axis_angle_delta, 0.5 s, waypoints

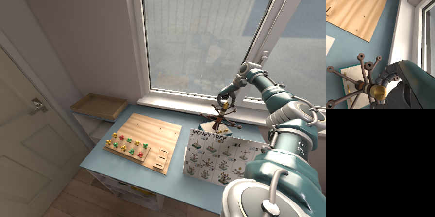R 397 -672 1189, -32 -15 -93, 84 41 -36, 36, tips 14 21 124, 24 72 126, 6 72 125, -10 40 65, -21 38 58. Base. Head -30 40. Camera 126 -51 1616, 66 -38 -64, -50 -87 0

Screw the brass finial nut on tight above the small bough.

position: -0.1 -0.1 0.1; rotation: 0.02 0.00 1.00 50.4; gripper: 3.6; thumb: 0.0 0.0 0.0; middle: 0.0 0.0 0.0; ring: 0.0 0.0 0.1; little: 0.0 0.1 0.1
base: 0.0 0.0 0.0
